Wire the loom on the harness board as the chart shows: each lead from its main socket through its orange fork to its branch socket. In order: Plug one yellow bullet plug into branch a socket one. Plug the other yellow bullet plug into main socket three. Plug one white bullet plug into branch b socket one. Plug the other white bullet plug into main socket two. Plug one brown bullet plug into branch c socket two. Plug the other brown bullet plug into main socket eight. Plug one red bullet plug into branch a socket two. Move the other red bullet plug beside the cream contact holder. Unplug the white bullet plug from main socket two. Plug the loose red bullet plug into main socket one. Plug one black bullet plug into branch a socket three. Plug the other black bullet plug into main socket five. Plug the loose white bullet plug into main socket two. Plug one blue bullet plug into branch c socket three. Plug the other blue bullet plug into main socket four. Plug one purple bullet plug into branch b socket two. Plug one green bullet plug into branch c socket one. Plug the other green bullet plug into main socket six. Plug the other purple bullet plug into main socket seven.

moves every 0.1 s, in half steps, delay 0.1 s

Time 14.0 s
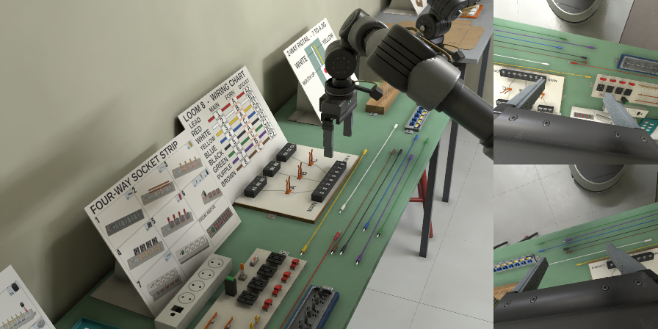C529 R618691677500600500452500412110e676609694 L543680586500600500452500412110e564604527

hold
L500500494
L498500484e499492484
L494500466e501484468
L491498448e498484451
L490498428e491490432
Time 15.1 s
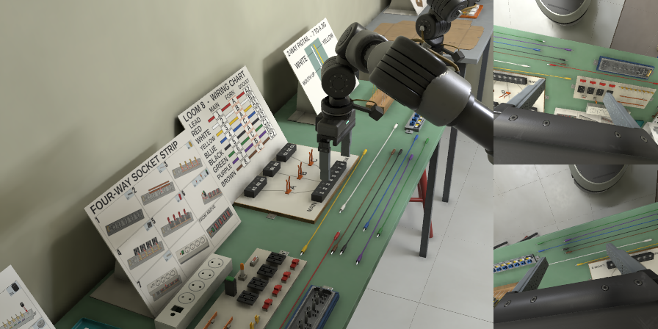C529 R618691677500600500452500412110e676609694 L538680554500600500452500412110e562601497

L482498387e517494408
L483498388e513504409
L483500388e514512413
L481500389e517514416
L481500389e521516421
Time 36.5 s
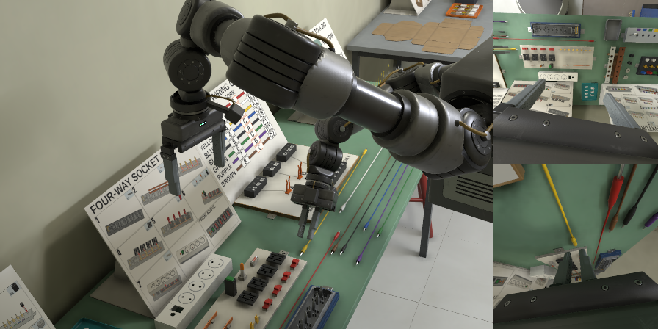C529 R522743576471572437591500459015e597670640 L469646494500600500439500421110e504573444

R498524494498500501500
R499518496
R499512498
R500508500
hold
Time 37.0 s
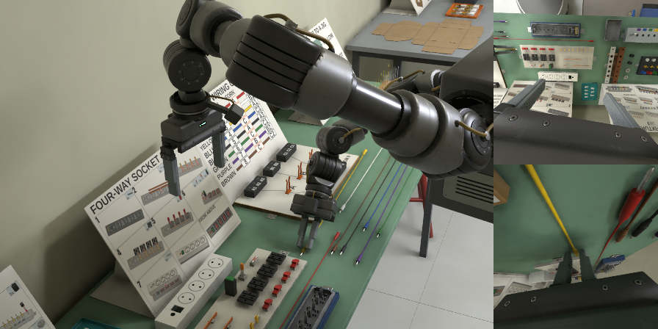C529 R522748575471571436591500458015e596672637 L469646494500600500439500421110e504573444

hold
R502500499500500500485
hold
hold
hold
hold
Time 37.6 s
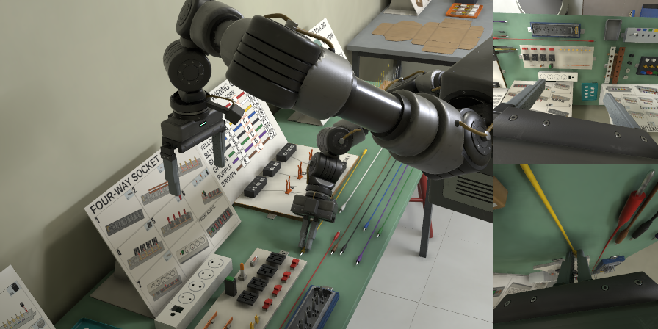C529 R522748575471571436591500458008e596673638 L469646494500600500439500421110e504573444

hold
R500494500
R499486502
R497474505502498501500
R496462509507496502500
R492448517511492503500
R486440525516488506500
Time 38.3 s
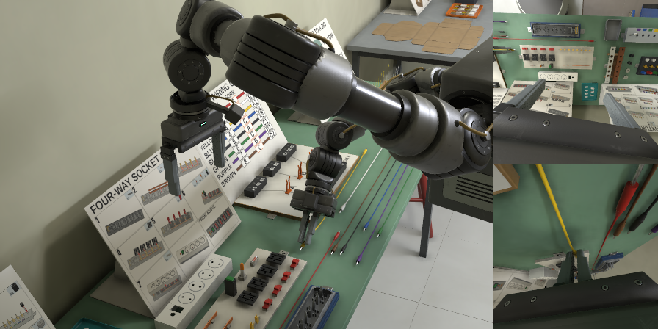C529 R521742577471572437592502460008e596667641 L469646494500600500439500421110e504573444

R482434532521484508500
R478432538526480509500
R475428545527478509500
R475430545530478510500e464410504
R476436546532478510500
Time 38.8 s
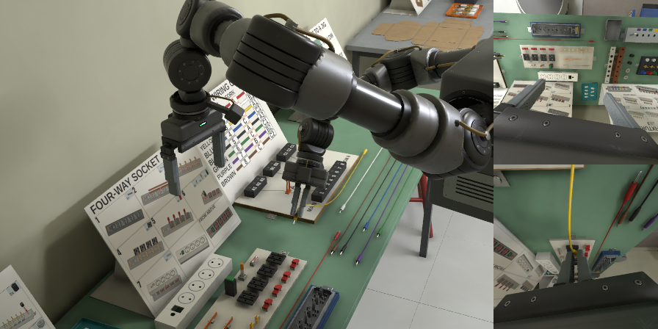C529 R516725586474582449596516477008e588648644 L469646494500600500439500421110e504573444

R476442546532478510500
R474450547531476512500
R476460546531476512500
R475470545530478510500
R475476545532478510500
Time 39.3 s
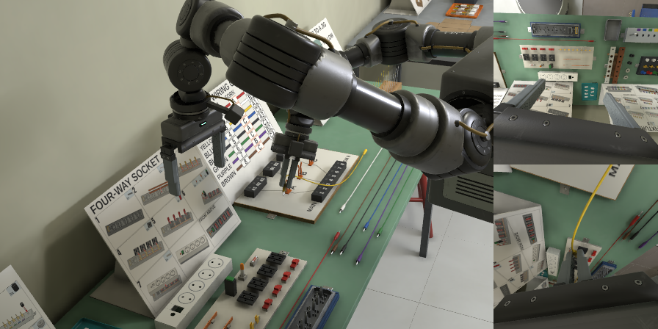C529 R510712598474591468596529503008e583631642 L469646494500600500439500421110e504573444

R475478543532478512500
R475478545532478512500
R477480544531478512500
R477482544531478512500
R477486544531478512500
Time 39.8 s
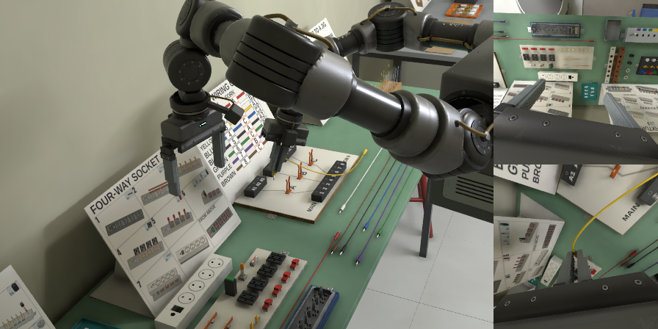C529 R503707609469594488589533531008e579622638 L469646494500600500439500421110e504573444

R477492544532478510500
R477498542530478510500
R477502542531478512500
R479504543531478512500
R479506543532476512500
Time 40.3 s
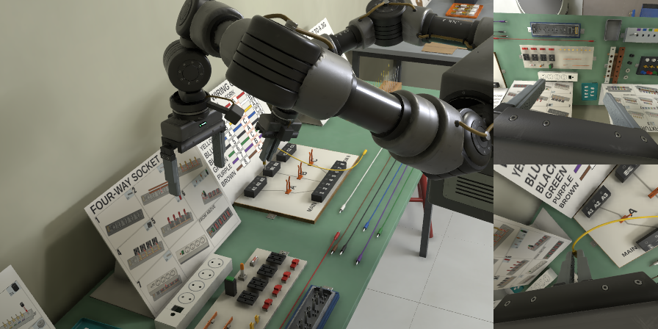C529 R497706620461592507577529557008e578619636 L469646494500600500439500421110e504573444

R479508542531476512500
R478512540531478512500e496500495
R479518542531478512500
R478524540531478512500
R481532541531478512500e504532505
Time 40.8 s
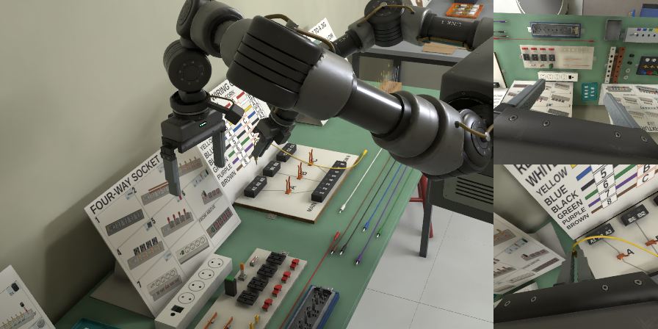C529 R491709631449583521561517578008e577620635 L469646494500600500439500421110e504573444

R482538538529478513500e508546512
R486546537526482509500e513562515
R488552531521486508500e511566509
R492552521516488506500e509562504
R496554514512492505500e511560501
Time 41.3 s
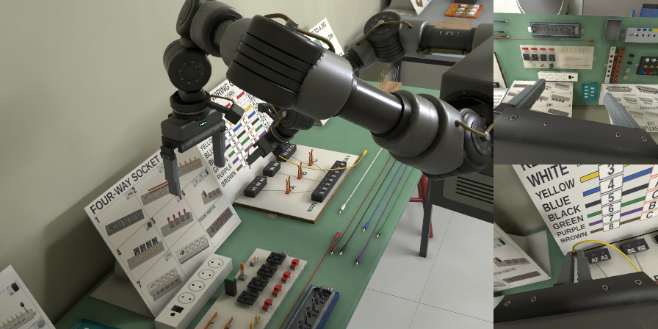C529 R487720640438573530546503589008e579635637 L469646494500600500439500421110e504573444

R498548507
R501546502
R500536500
R500530500
R500524500500498500500
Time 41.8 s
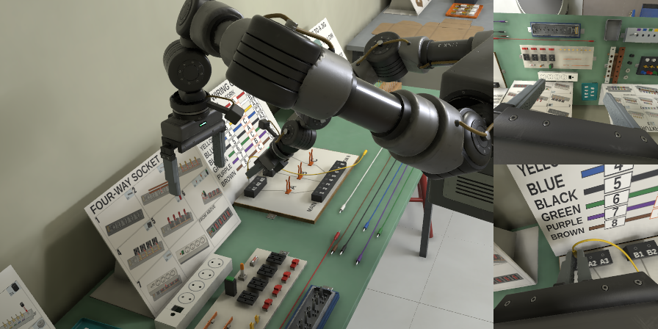C529 R486732641436571531544500590008e580645634 L469646494500600500439500421110e504573444

R500518500
R502516499
R502514499
R502512499
R500514500
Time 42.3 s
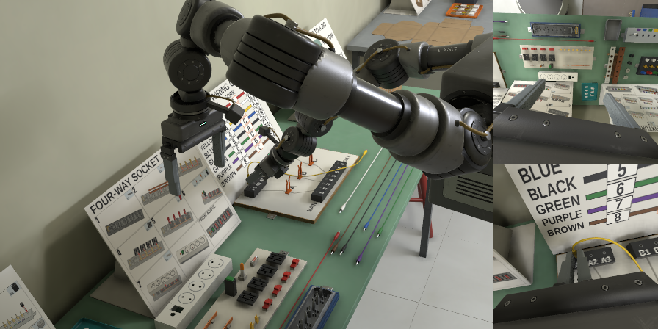C529 R487736641436570531543500590008e580648633 L469646494500600500439500421110e504573444

R498510501e504514499
R498510501e507520502
hold
hold
hold
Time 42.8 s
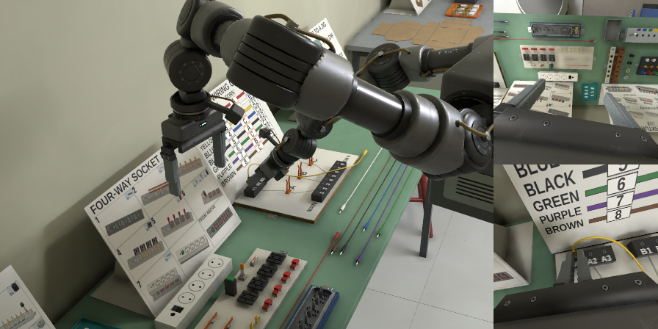C529 R487737642436570531543500590008e581650634 L469646494500600500439500421110e504573444

hold
R500510500
R500518500
R502524499498500499500
R502528499497500497500
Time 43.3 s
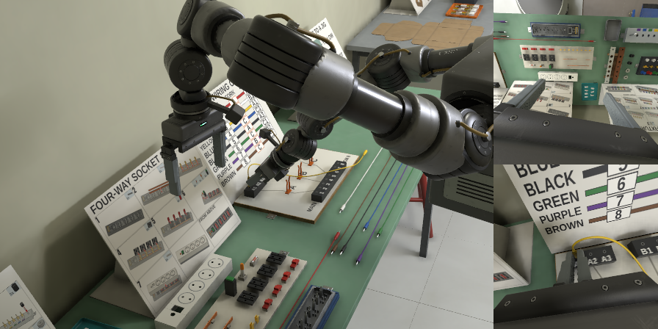C529 R487737642435570531543500590008e581651634 L469646494500600500439500421110e504573444

R502530499
R502530499
R502524499
hold
hold
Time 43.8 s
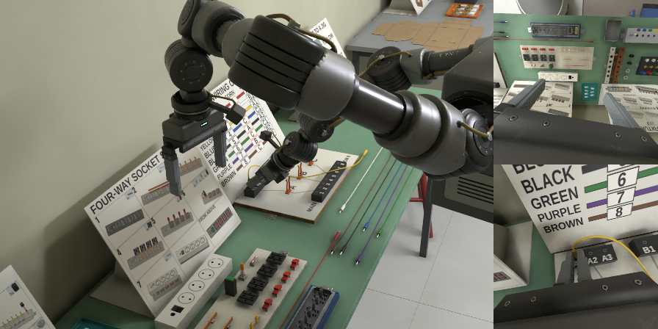C529 R487738642435569531544501590008e581652633 L470646493500600500439500421110e504573444

R502524499498500492500
hold
hold
R500512500497498497500
R500502500497498497510
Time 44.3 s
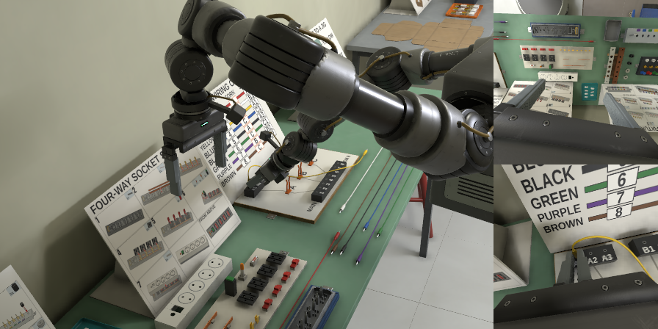C529 R487738642435570532544500590008e581652633 L470646493500600500439500421110e504573444

R500500500497500497508
R500500500499500498500
L502498499
hold
R504494499
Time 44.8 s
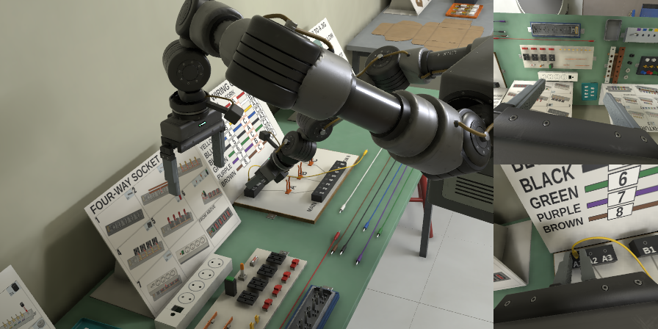C529 R487738641436570531543500590016e581651633 L469646494500600500439500421110e504573444

R508490498
R513478496
R519464493
R523450493
R529446492501496496500
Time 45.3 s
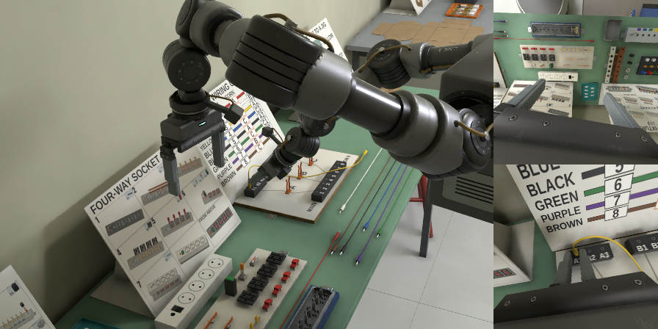C529 R490733640436570531543500590016e583645639 L469646494500600500439500421110e504573444

R535444500502492493500
R540446507505488488500
R547456518506484484500e523438535
R548466524507480481500 L502500499
R553482533510476478500
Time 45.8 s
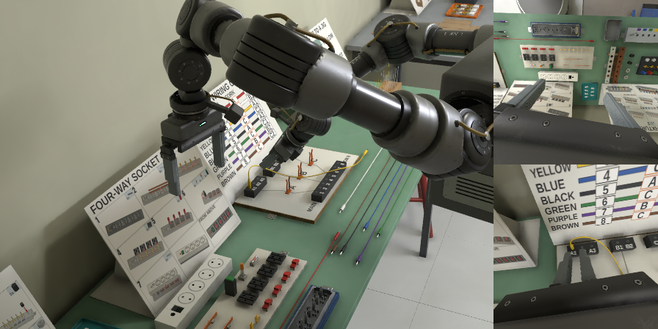C529 R500720642440575527534493594016e589630649 L469646494500600500439500421110e504573444

R557492538511472474500
R557496540511470474500
R558498542511472474500
R560500541511472474500e532482526
R558498542511470474500e530486525
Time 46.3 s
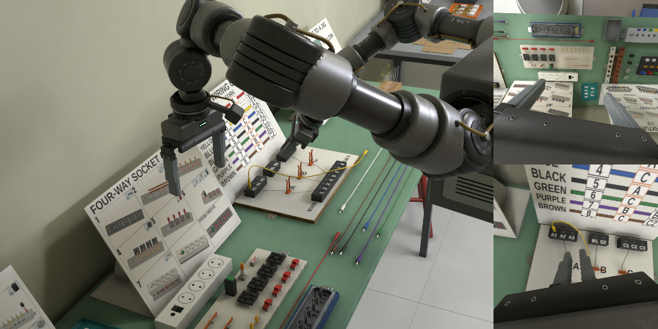C529 R514718651451584522507479597016e596622656 L469646494500600500439500421110e504573444

R560500541511470474500e532492524
R558500542511472474500e528490519 L500500500
R558502542511472474500e523494516
R558502544511470474500e521494515
R560506543511470472500e518494512
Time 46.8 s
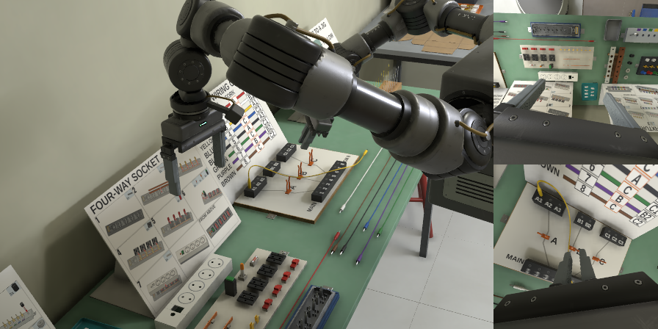C529 R529718662466592520475471592016e604620661 L469646494500600500439500421110e504573444

R558506542511472474500e513498509
R558508544513472473500e517502510
R558508544513472473500e515500508
R560508543511470474500e513506509
R560508543511472474500e517506510
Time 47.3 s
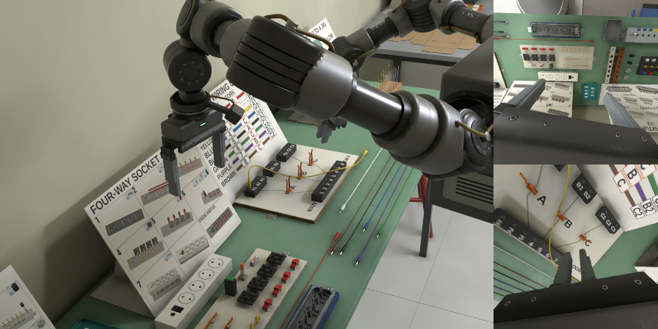C529 R544720673482596523446471579016e608620663 L469646494500600500439500421110e504572444

R560510543511472474500e517512510
R556510544511470474500e512508507
R556512544511472474500e510508505
R558512544513472473500e512514507
R561514545513470473500e510516507
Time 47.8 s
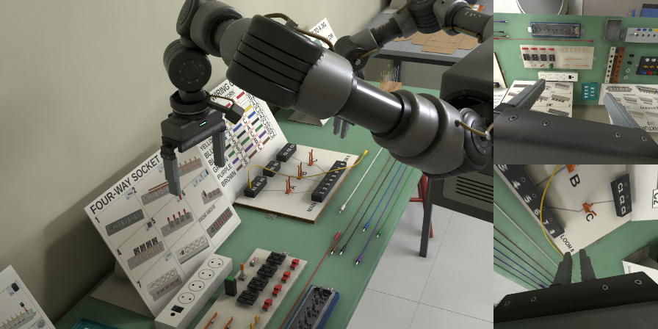C529 R559722685498595530422479559016e612623666 L469646494500600500439500421110e504573444

R558516544511470474500
R554520545512472476500
R549520540512476478500e507518502
R543522533509480481500e512526505
R535522527508482483500e509524504
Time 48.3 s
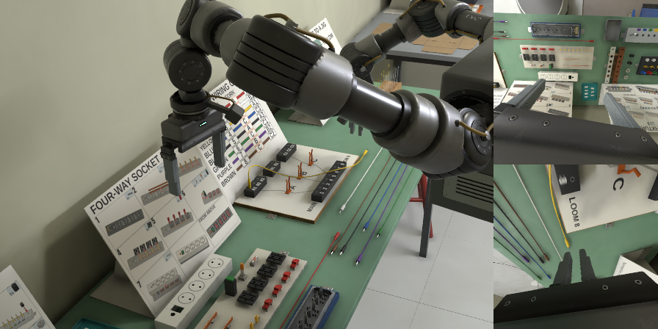C529 R573727696509591541407493536016e615627667 L469646494500600500439500421110e504573444

R527522521505486488500
R519518515504490491500
R510514507503496495500
R504512501
hold
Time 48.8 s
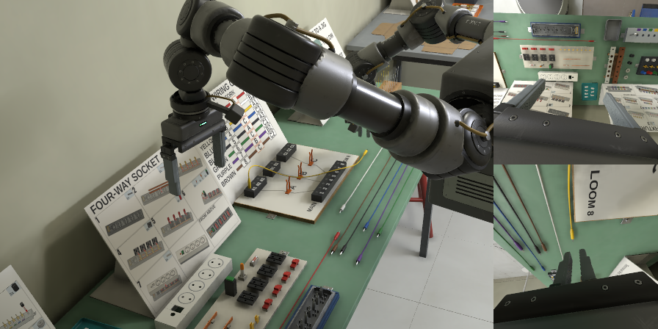C529 R579732700513588545404500527016e615630667 L469646494500600500439500421110e504573444

hold
hold
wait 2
R501506502504500499503
R501512502510500497500
R502524501515502496500
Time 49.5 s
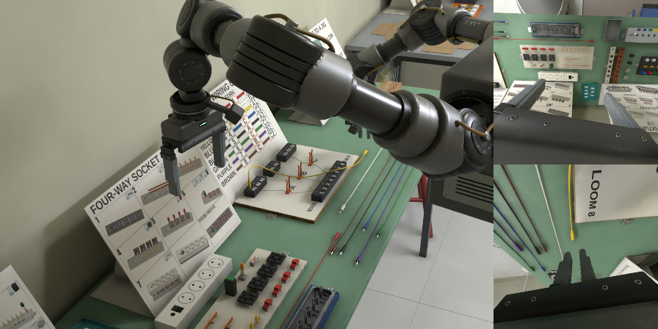C529 R579733700514588546404500528019e613632666 L469646494500600500439500421110e504573444

R503532503519504494500
R504540505521504494500
R504542507519504494500e476560476
R504542507513502496500e486558479
R505538509508502498500
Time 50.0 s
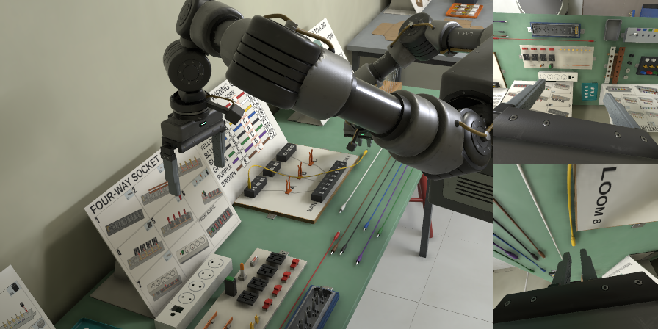C529 R579742701519578559405500531019e607644660 L469646494500600500439500421110e504573444

R502528508
R503522503
R500512500
R500510500
R500504500
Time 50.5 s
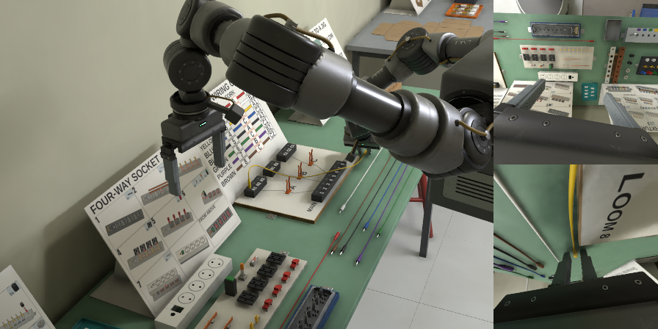C529 R580748702520577561405500531019e606649658 L469646494500600500439500421110e504573444

hold
hold
R500502500500500500482
hold
hold
hold
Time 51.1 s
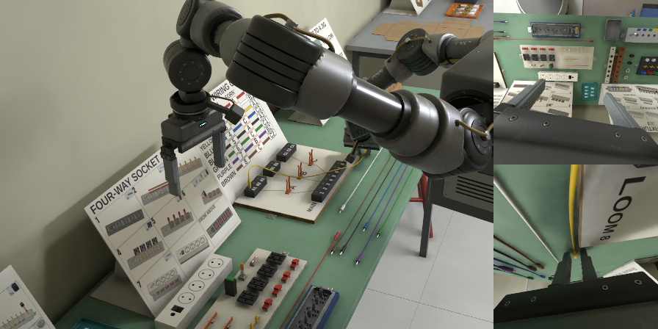C529 R580748702520577561405500531010e606649658 L469646494500600500439500421110e504573444

hold
hold
hold
hold
R502496501
R502492499
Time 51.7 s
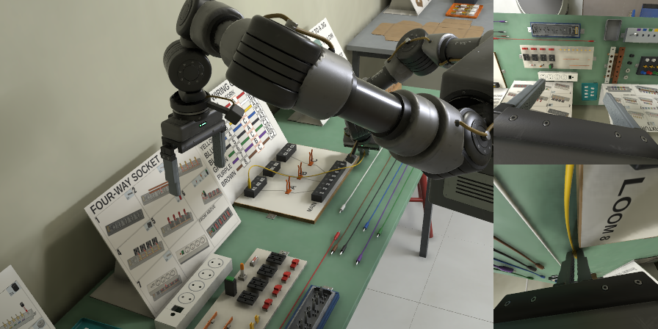C529 R580748702520577561405500531008e606649658 L469646494500600500439500421110e504573444

R499482498
R496476493499502502500
R492470486496504507500
R490466480495508510500
R486460473491510513500
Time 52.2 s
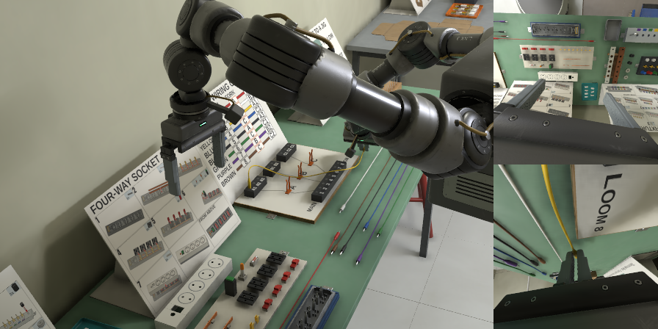C529 R579742700518579559406497534008e608643661 L469646494500600500439500421110e504573444

R481458464488512516500
R477456455487514518500
R473452449485518521500
R469448444482520526500
R468444440481520528500
